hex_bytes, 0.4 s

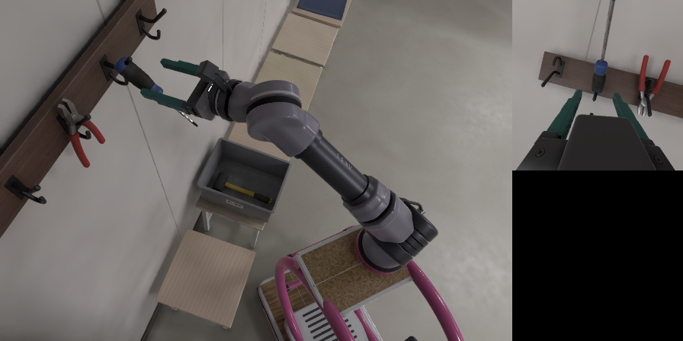R -139 554 465, -84 27 46, -43 16 -89, 60. Camera 2287, 7 89 45, 100 -8 0

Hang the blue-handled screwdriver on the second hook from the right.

88E7C8541800800800145
